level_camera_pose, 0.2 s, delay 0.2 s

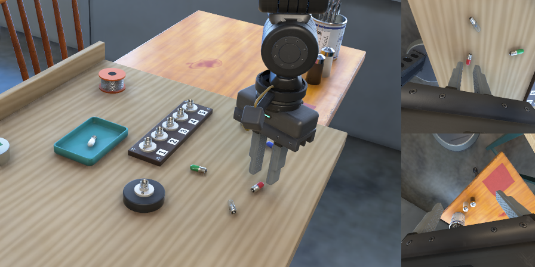R 425 240 1059, 0 100 0, -86 0 -50, 110. L 136 456 627, 0 100 1, -72 -1 69, 22. Camera 486, 5 54 84, 100 -9 0
R606560515500600500414500450110 L534614407500600501428499569022

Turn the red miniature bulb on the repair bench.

L534615407499600500427499568022
